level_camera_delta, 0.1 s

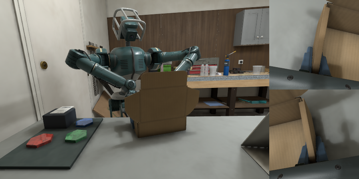R -10 307 599, 12 88 -46, -97 1 -22, 10. L 213 309 656, 13 86 -49, -98 2 -21, 10. Base. Camera 331, -1 20 98, 100 4 0

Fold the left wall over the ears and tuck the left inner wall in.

R501503497501500500497 L501503497501500500498 B500500500
